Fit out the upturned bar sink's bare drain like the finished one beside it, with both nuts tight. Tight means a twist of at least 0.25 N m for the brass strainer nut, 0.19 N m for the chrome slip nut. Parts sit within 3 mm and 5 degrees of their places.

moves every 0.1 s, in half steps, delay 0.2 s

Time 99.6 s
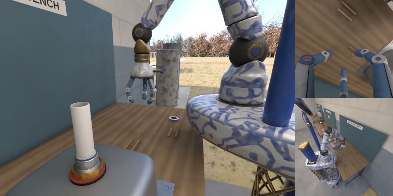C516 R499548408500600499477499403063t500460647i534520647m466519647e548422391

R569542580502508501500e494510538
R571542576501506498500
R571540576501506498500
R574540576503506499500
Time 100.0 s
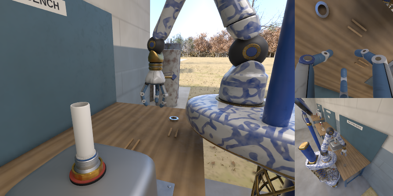C516 R514557425500600499472499404063t500460647i534520647m466519647e547424400

R576540575502506501500
R570536565502506501500
R560530558503506499500
R549524545501504498500
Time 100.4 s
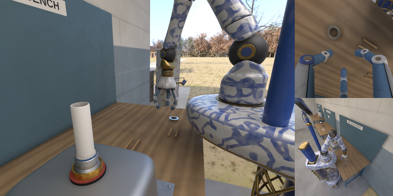C516 R529565440499600499468499405063t500460647i534520647m466519647e549428414

R537518532
R523510521
R510504507503502499500
hold
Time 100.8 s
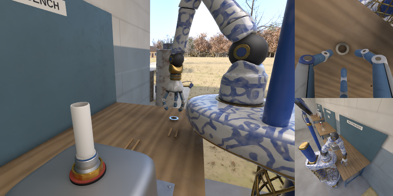C516 R538570447500600499466500406063t500460647i534520647m466519647e552431422

hold
R500502500500500500500
R498514499
R496530500
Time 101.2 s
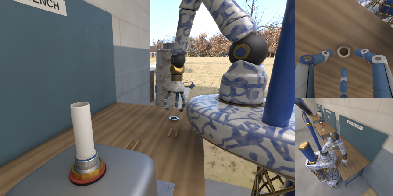C516 R538570447500600501465501406063t500460647i534520647m466519647e552431422

R494544499
R495552497497500501500
R497550496
R500540500
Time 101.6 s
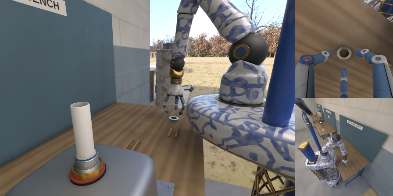C516 R537578447500600500466500406063t500460647i534520647m466519647e548437429

R500528500
R500518500
R500508500
hold
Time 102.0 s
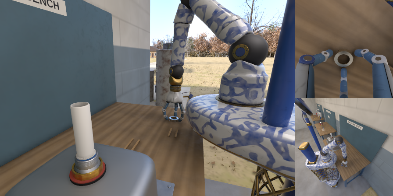C516 R537585447500600499466499406063t500460647i534520647m466519647e546442434

hold
Rm499501500
R500500500t500503500i498499500m503499500
Rt500505500i496498500m505498500
Rt500505500
Rt500505500i496498500m504497500
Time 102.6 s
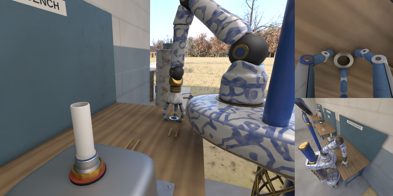C516 R537585447500600499466499406060t500463647i533519647m468519647e546442434

Rt500505500i496498500m504497500
Rt500505500i496498500m504497500
Rt500501500i496498500m501500500
Rt500502499i498499499m503499499
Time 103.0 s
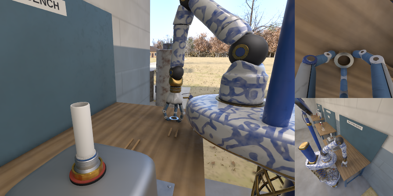C516 R537585447500600499466499406050t500467647i528517647m471517647e546442434

Rt500506498i494496498m508496497
R500500500t500510497i489494496m512493496
Rt500511497i488493496m513492495
Ri488493496
hold
Rm512492496
